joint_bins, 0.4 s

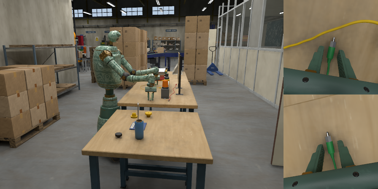R joints 47 7 16 54 11 -109 105, 556 -440 875, 1 -33 -94, -100 -3 0, 30. L joints 41 -3 18 67 7 -118 113, 532 375 876, -1 34 -94, 100 2 -1, 30. Torso joints 399. Base. Camera 787 -2437 1406, -15 96 -23, 99 16 -1

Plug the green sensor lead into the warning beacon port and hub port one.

128 128 128 127 128 128 129 0 128 128 128 127 128 128 128 0 128 128 128 128
